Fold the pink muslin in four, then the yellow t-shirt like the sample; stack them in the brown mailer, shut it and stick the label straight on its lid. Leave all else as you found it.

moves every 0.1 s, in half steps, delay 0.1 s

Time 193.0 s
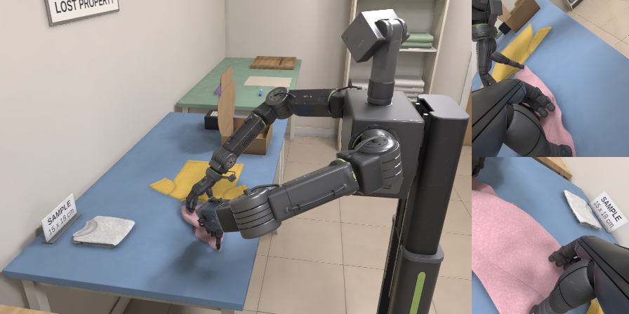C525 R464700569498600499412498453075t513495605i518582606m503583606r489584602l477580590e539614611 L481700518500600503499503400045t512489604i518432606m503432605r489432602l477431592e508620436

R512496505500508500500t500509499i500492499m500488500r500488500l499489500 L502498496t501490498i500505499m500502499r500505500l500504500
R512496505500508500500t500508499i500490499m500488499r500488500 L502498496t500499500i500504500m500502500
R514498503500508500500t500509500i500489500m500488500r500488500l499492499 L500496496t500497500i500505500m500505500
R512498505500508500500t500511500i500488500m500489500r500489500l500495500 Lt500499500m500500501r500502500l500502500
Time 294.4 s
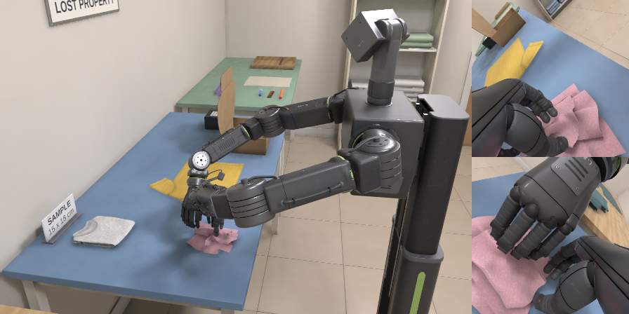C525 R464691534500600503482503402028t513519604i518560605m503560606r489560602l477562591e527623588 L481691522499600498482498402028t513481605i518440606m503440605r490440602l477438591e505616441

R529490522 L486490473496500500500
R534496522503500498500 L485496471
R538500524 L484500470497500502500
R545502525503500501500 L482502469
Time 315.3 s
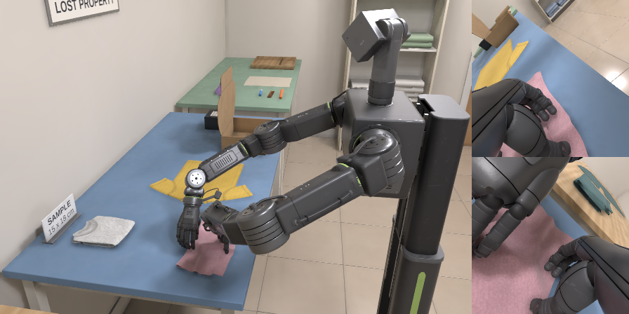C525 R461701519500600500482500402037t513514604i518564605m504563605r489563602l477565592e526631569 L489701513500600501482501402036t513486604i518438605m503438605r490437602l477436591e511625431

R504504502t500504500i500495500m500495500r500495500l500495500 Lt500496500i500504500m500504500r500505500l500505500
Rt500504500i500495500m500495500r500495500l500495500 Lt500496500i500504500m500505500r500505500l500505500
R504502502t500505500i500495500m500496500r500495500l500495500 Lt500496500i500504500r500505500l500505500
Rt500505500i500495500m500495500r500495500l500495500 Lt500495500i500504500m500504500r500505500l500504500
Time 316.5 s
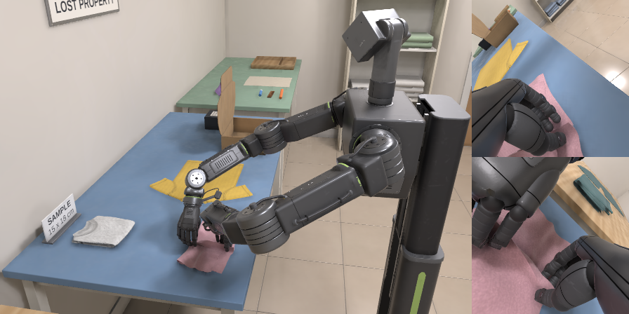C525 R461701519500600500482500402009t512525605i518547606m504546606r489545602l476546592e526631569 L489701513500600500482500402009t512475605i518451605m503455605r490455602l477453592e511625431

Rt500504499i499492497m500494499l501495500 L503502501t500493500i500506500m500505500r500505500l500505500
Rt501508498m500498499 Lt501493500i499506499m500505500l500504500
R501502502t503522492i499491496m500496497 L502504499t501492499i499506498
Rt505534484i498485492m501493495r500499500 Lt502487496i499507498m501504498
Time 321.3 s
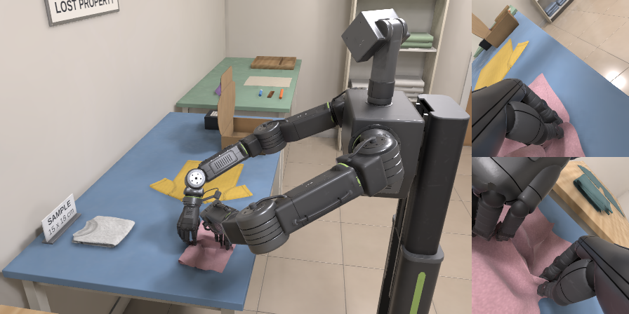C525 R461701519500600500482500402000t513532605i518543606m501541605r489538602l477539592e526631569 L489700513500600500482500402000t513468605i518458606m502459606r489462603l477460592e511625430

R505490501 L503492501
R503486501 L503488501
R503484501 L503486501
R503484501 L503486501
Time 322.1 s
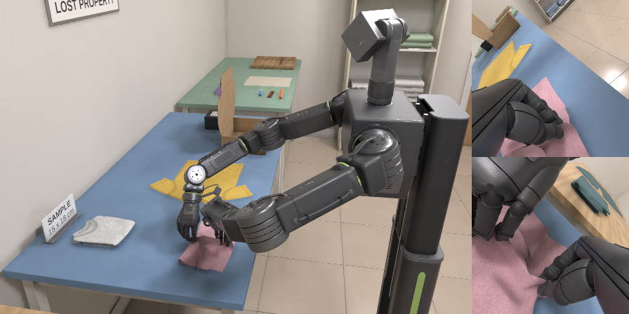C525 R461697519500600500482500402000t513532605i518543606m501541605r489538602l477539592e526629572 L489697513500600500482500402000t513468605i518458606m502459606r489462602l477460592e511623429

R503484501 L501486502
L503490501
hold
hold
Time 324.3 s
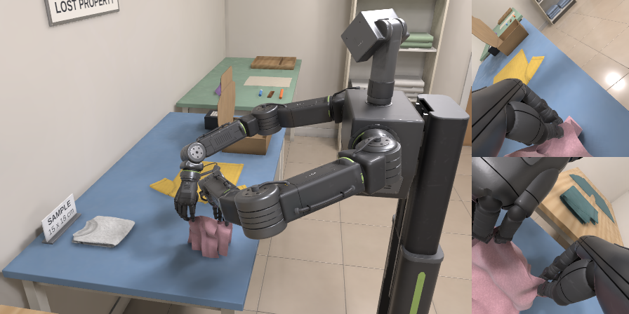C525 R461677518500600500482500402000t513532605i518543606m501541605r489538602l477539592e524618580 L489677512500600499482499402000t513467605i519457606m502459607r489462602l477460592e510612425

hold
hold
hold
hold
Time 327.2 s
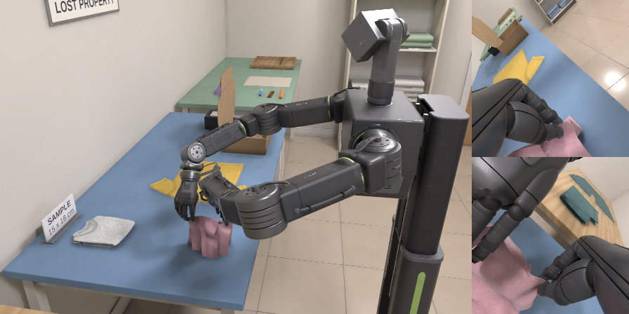C525 R461677518500600500482500402000t513532605i518543606m501541605r489538602l477539592e524618580 L489677512500600499482499402000t513467605i518457606m502459606r489432602l477430592e510612425

R503472493 L501472495
R501468490501500502500 L501468490
R500466488 L500466488
R500466484e491476485 L500466484
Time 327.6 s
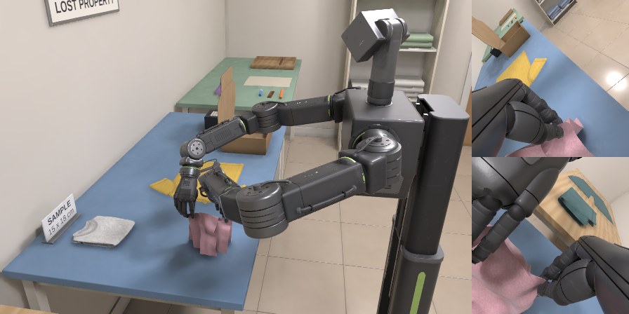C525 R460673516500600500482500402000t513532605i518543606m501541605r489538602l477539592e523616580 L489673511499600500482500402000t513467605i518457606m502459606r489432602l477430592e511610423

R500468481 L499468482
R498468478 L498470478
R497472476 L498472473
R497476472 L499478470
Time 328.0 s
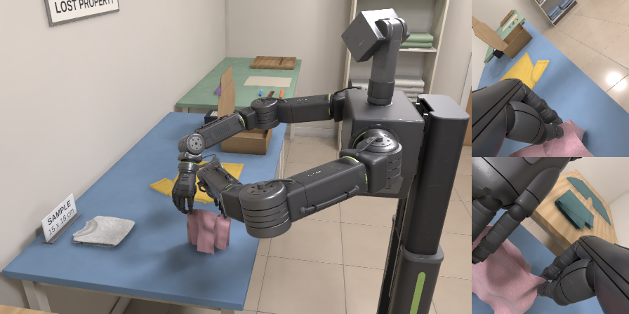C525 R460667513500600500482500402000t513532605i518543606m501541605r489538602l477539592e522612578 L488667508499600500482500402000t513467605i518457606m502459606r489432602l477430592e512607420

R499482470 L499482470
R498488469 L496488470
R497492467 L495490468
R497494467 L495494468
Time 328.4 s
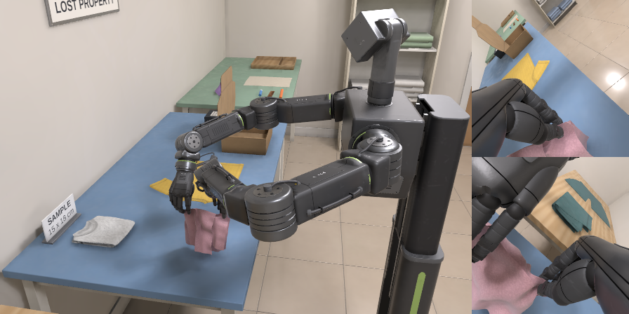C525 R459664508500600500482500402000t513532605i518543606m501541605r489538602l477539592e521610573 L487664503499600500482500402000t513467605i518457606m502459606r489432602l477430592e515606416

R498494469 L498496469
R499496475 L498498473e509498488
R500496481 L499498479e507496491
R501498490 Le502494496
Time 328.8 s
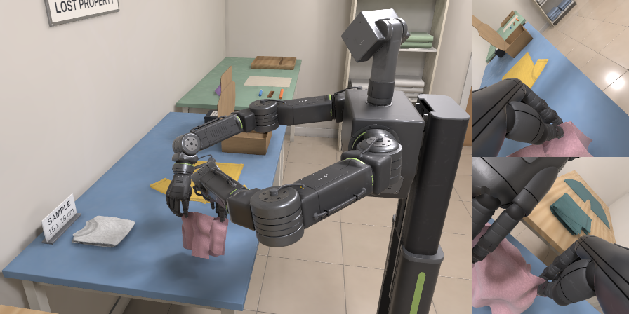C525 R458663502500600500482500402000t513532605i518543606m501541605r489538602l477539592e520610567 L486663497499600500482500402000t513467605i518457606m502459606r489432602l477430592e517606412

hold
L503498501500500500500
hold
hold
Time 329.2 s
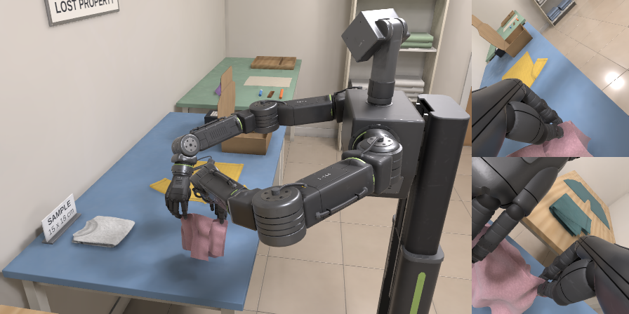C525 R457663500500600500482500402000t513532605i518543606m501541605r489538602l477539592e520610565 L486663495499600500482500402000t513467605i518457606m502459606r489432602l477430592e518605411

hold
hold
hold
R505498504 L502498503
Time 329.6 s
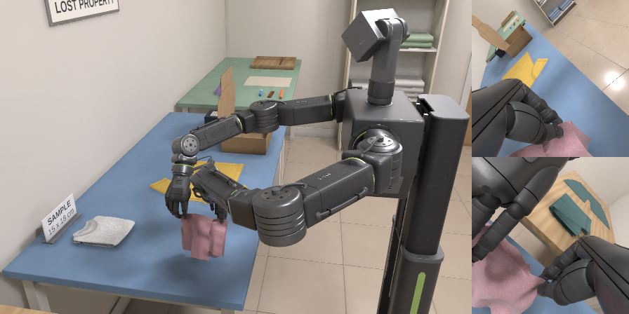C525 R457663500500600500482500402000t513532605i518543606m501541605r489538602l477539592e520610565 L486663495500600500482500402000t513467605i518457606m502459606r489432602l477430592e518605411

hold
hold
hold
hold
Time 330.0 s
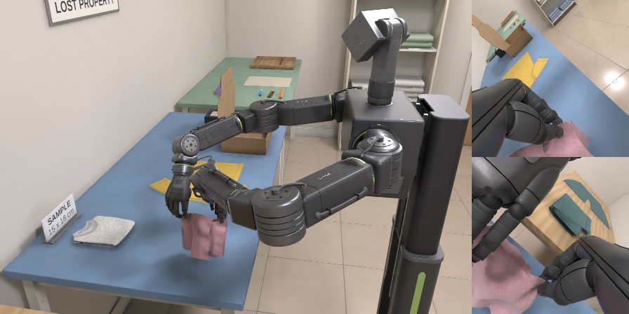C525 R457663501500600500482500402000t513532605i518543606m501541605r489538602l477539592e520610566 L486663495500600500482500402000t513467605i518457606m502459606r489432602l477430592e518605412

hold
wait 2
R505504504498500501500 L503504505
R505510509 L505510509498500501500
R505516513496500500500 L505516513496500500500
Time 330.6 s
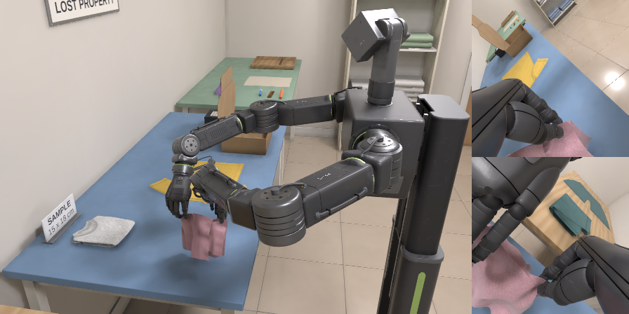C525 R458664501499600500482500402000t513532605i518543606m501541605r489538602l477539592e520610566 L486664496500600500482500402000t513467605i518457606m502459606r489432602l477430592e518605412

R504520519496500500500 L506520518
R506524522493500500500 L506524522494500501500
R508526525493500500500 L508528525494500501500
R509528532491500501500 L509530532492500502500
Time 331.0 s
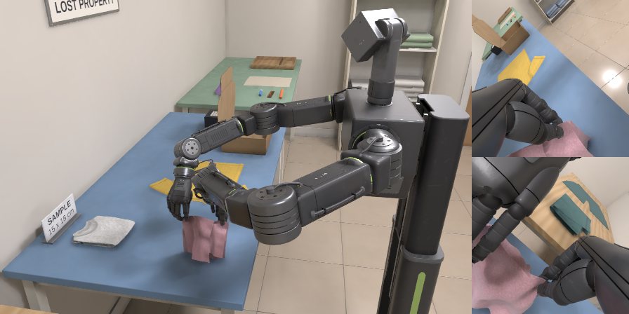C525 R458668504500600497482497402000t513532605i518543606m501541605r489538602l477539592e521613569 L486668499499600497482497402000t513467605i518457606m502459606r489432602l477430592e516606414

R509528539489500502500 L511528538489500502500
R510526545488500503500 L509526543488500503500
R511524549488500503500e513522546 L510524548488500503500
R512522551488500503500 L512522551489500502500
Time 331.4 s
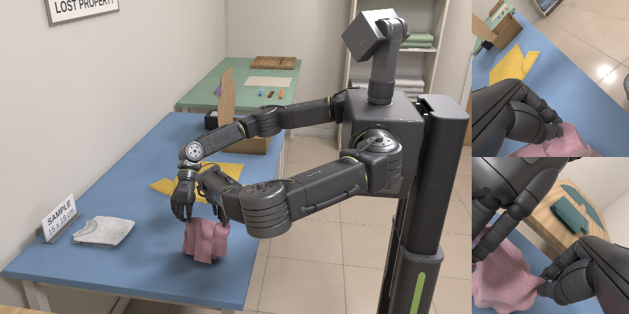C525 R459673510498600490482490402000t513532605i518543606m501541605r489538602l477539592e523618576 L487673505498600490482490402000t513466605i518456606m502458607r489432602l477430592e512608421

R513524550489500502500 L513522550490500503500
R512524548489500502500 L512524548490500503500e475498559
R511524547489500502500 L511524547490500503500e478500557
R511526547489500502500 L511526547489500502500e480506561
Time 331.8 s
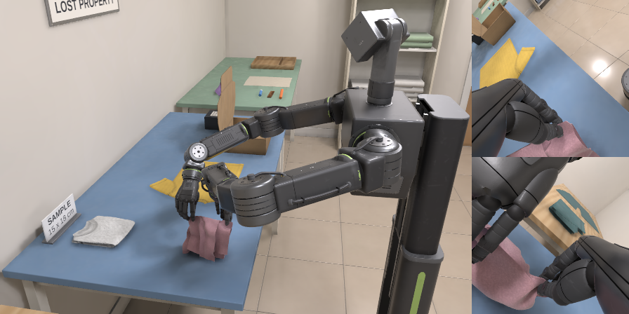C525 R461677518497599483482483403000t513532605i518543606m501541605r489538602l477539592e526622584 L489677513497599484482484403000t513466605i518456606m502458607r489432602l477430592e508608430

R511528547489500502500 L510526545490500503500e484510559
R510530545491500501500 L510528545490500503500e485510560
R510530545491500501500 L510528545490500503500
R510528545492500502500 L510528545492500502500
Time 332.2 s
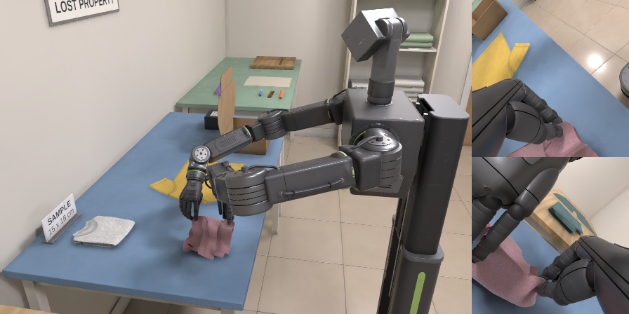C525 R462682526496597477482477404000t513532605i518543606m502541605r489538602l477539592e530627590 L490682521496597478482477404000t513466605i518456606m502458607r489432602l477430592e504609440

R512528544490500503500 L512528544492500502500
R512528544490500503500 L512528544492500502500
R510526545491500501500 L512526544492500502500
R510526545491500501500 L510526545492500502500
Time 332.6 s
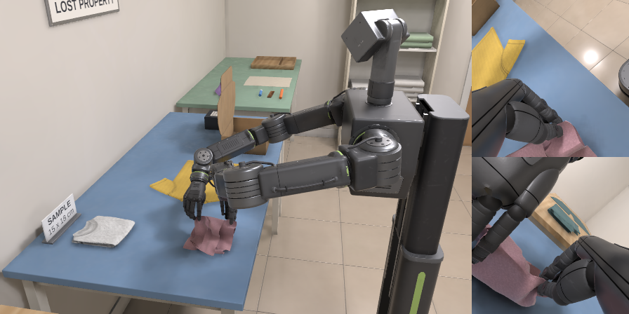C525 R464688534495596472483471406000t513532605i518543606m502541605r489538602l477539592e534632594 L492688529495596472482472406000t513466605i518456606m502458607r489432602l477430592e503611451

R510526545491500501500 L510526545492500502500
R510526545492500502500 L510526545492500502500
R510526545492500502500 L510524545492500502500
R510524545492500502500 L511522547492500502500e509512562
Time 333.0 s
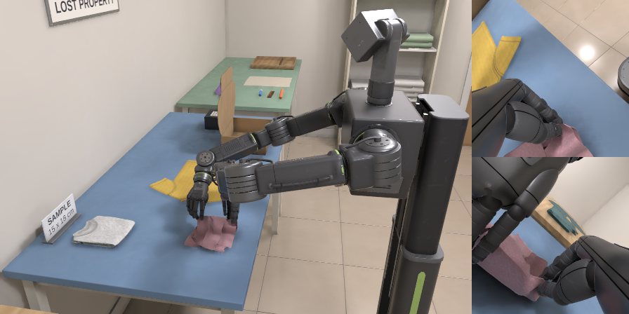C525 R465692542494594467483466408000t513532605i518543606m502541605r489538602l477539592e537636596 L493692537494594467482467407000t512465605i518456606m502458607r489432602l477430592e503614461

R512522544494500501500 L511520547492500502500e511510566
R511516542494500501500 L509516543493500504500
R510514541496500500500 L509514539495500503500
R509510534496500500500 L509510534497500502500
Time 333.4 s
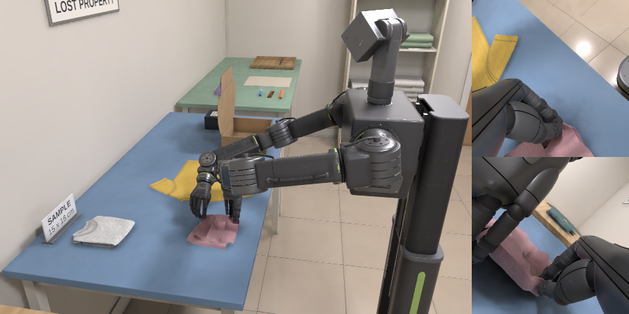C525 R467696550493592462483462409000t513532605i518543606m502541605r489538602l477539592e539639597 L495696545493592462483462409000t512465605i518455606m502458607r489432602l477430592e505616473

R507508528496500500500 L508508530
R506506522 L507506524498500501500
R507504516 L506504518498500501500
R505500509
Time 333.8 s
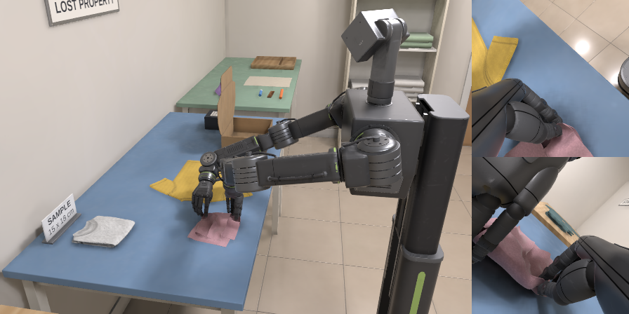C525 R468698555493591460483459410000t513532605i518543606m502541605r489538602l477539592e540640597 L496698550493592461483460410000t512464605i518455606m502458607r489432602l477430592e507619480

R505498504500500500500
hold
hold
hold
hold
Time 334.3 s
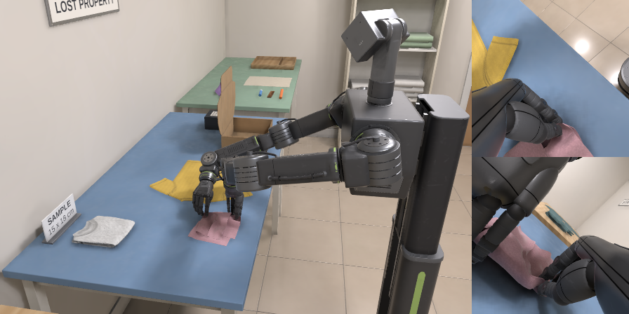C525 R468698556493591460483459410000t513532605i518543606m502541605r489538602l477539592e541640598 L496698551493591460483460410000t512464605i518455606m502458607r489432602l477430592e508619481

hold
R501498495 L501498495
hold
R501498495
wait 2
Lt503478490i498511496m502504497r500509501l499509502
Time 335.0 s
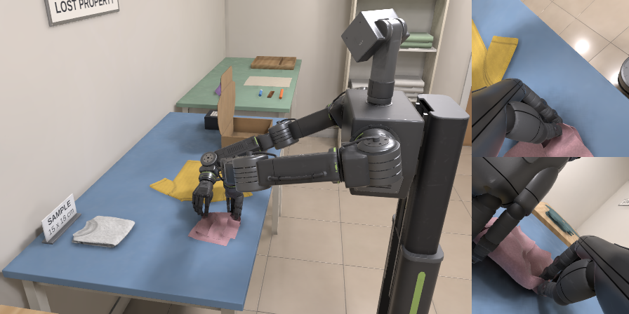C525 R468698556493591460483459410000t513532605i518543606m502541605r489538602l477539592e540640597 L496698551493592460483460410000t512464605i518455606m502457607r489432602l477430592e507619481

Rt504527486i498484492m502495496r500505500l498504501 Lt501506500i499496499m501491499r499514501l500516501
Rt501506496i499502498m501507499r499513501l498512501 Lt501513499i499489498m502487497r500510500l501512500
Rt500488500i500515500m501514501r500518500l499520500 Lt501521498i500483496m502482496r501500499l501500499
Rt501483500i500516500m501514500r500519501l501520500 Lt500520499i500481498m501484498r501492499l501492499
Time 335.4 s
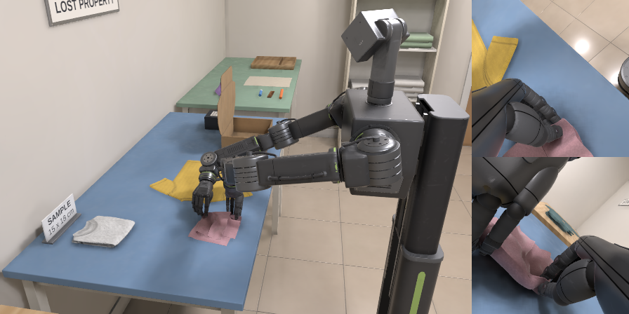C525 R468698556493591460483459410000t512533604i517545606m502544605r489543603l476544593e540640597 L496698551493592460483460410005t513468604i517452605m503450606r489444603l477443593e507619481

Rt500482501i500516499m501514500r501511499l502512499 Lt499511500i500490500m499491500l500491499
Rt500492501i500507500m501508500r501506499 Lt499503501i500497502m499497502
Ri500502500r500502499
Rt500501500
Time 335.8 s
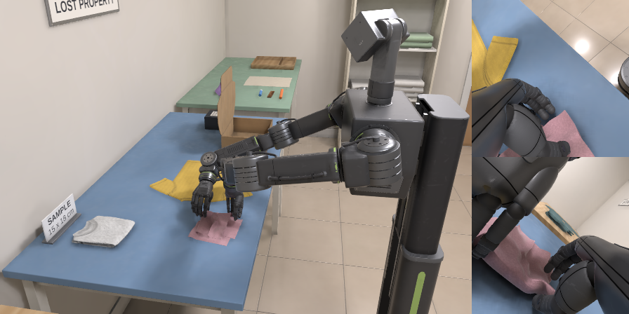C525 R468698556493591460483459410032t513517604i518562605m503560605r490561602l477563592e540640597 L496698551493592460483460410039t512486604i517435604m504435605r490436602l477434591e507619481

Ri500499500 Lm500501500
hold
R503496498503500501500 L502498499503500501500
R502496499505500501500 L502498499504500500500
R503496505509500499500e495486508 L502498503509500499500
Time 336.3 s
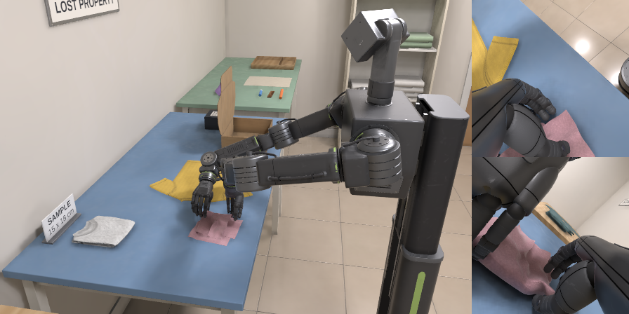C525 R468698556493592461483460410031t513518604i518561605m504561605r489562602l477563592e540640597 L496698551492592461483460410037t512486604i517435605m504436605r490436602l477434591e507619481

R504496511513500499500 L503496510512500497500
R507494519517500497500 L506494518517500497500
R507490524519500496500 L508492525519498496500
R508484521519500496500 L506486522519498496500
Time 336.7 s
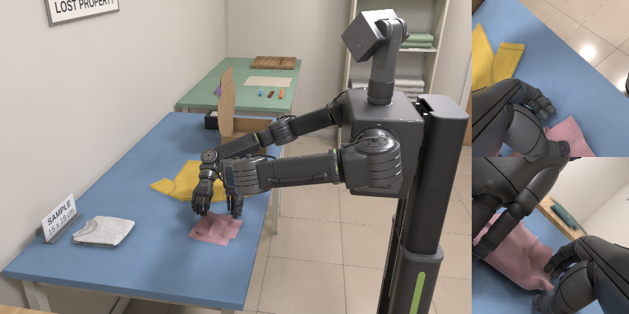C525 R468698559494595468483468407031t513518604i518561605m504561605r489562602l477563592e541637600 L496698554494595468483468407037t512486604i517436605m504436605r490436602l477434591e507620479

R505476513520500498500 L504478511519500496500
R505466504520500498500 L502466503520500498500
R503456498519500496500 L502458499520500498500
R502452496519500496500 L501452495520500498500
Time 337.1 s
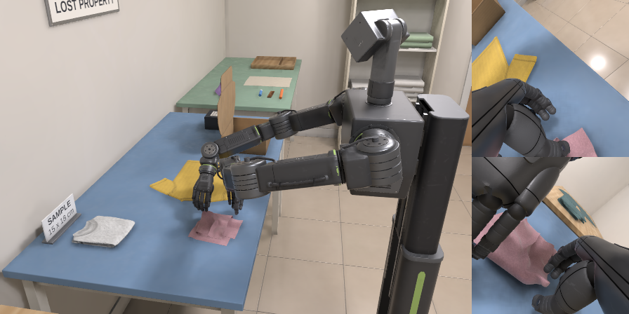C525 R469694562496598480482479404031t513518604i518561605m504561605r489562602l477563592e541633605 L497694557496598479482479404037t512486604i517436605m504436605r490436602l477434591e506621476

R501450495517500497500 L500450493519500496500
R500450488517500497500 L502452487517500497500
R498450480517500497500 L500452481516500495500
R498450473515500498500e478460494 L498452473514500496500
